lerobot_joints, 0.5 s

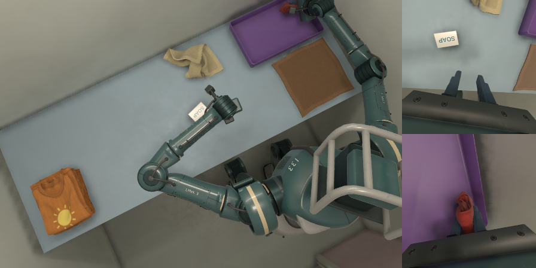R joints 67 32 -61 49 61 -54 -82, 724 -326 860, 59 6 -81, 80 6 59, 16. L joints 96 53 -87 125 96 -86 74, 376 156 979, 8 -13 -99, 1 -99 13, 36. Torso joints 359. Base. Camera 205 331 2061, 12 -6 -99, -38 -92 0
{"right_j1.pos": 67.5, "right_j2.pos": 32.4, "right_j3.pos": -60.5, "right_j4.pos": 48.5, "right_j5.pos": 61.1, "right_j6.pos": -53.6, "right_j7.pos": -82.2, "right_grip.pos": 15, "left_j1.pos": 96.4, "left_j2.pos": 52.7, "left_j3.pos": -86.8, "left_j4.pos": 125.1, "left_j5.pos": 95.7, "left_j6.pos": -85.9, "left_j7.pos": 73.8, "left_grip.pos": 33, "t1.pos": 358.7, "forward.pos": 0.0, "left.pos": 0.0, "turn_left.pos": 0.0}

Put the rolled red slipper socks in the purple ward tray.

{"right_j1.pos": 65.2, "right_j2.pos": 34.8, "right_j3.pos": -63.6, "right_j4.pos": 52.1, "right_j5.pos": 61.6, "right_j6.pos": -50.4, "right_j7.pos": -79.4, "right_grip.pos": 11, "left_j1.pos": 96.4, "left_j2.pos": 52.7, "left_j3.pos": -86.8, "left_j4.pos": 125.1, "left_j5.pos": 95.7, "left_j6.pos": -85.9, "left_j7.pos": 73.8, "left_grip.pos": 33, "t1.pos": 358.6, "forward.pos": 0.0, "left.pos": 0.0, "turn_left.pos": 0.0}
